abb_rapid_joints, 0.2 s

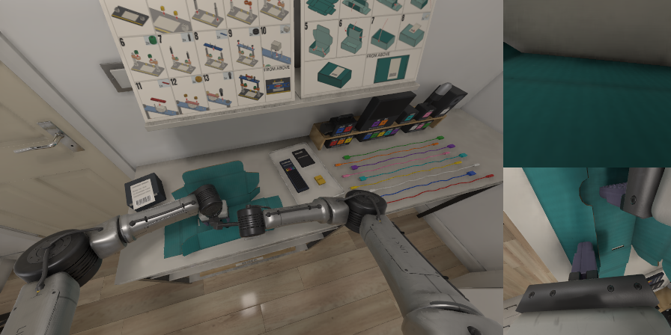R joints 56 27 -85 116 43 -92 -6, 426 -51 35, 27 1 -96, 96 2 27, 0. L joints 70 24 -96 96 70 -78 72, 484 59 15, 0 0 -100, -5 -100 0, 70. Torso joints 391. Base. Head -14 54. Camera 231 -18 671, 57 -14 -81, -24 -97 0
T_ROB_R: MoveAbsJ [56.3,26.8,-84.7,115.6,43.1,-91.7,-5.7], vmax, fine, tool0;
T_ROB_R: g_MoveTo 0.0;
T_ROB_L: MoveAbsJ [70.0,23.9,-96.0,95.8,70.0,-78.2,71.9], vmax, fine, tool0;
T_ROB_L: g_MoveTo 70.4;
Set_torso [390.8];
Set_base [0.0,0.0,0.0];
Set_head [-13.9,54.1];

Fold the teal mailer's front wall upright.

T_ROB_R: MoveAbsJ [55.2,26.9,-85.4,113.6,42.4,-89.8,-6.4], vmax, fine, tool0;
T_ROB_L: MoveAbsJ [69.3,23.9,-96.5,95.9,69.5,-77.6,71.8], vmax, fine, tool0;
T_ROB_L: g_MoveTo 70.2;
Set_torso [388.0];
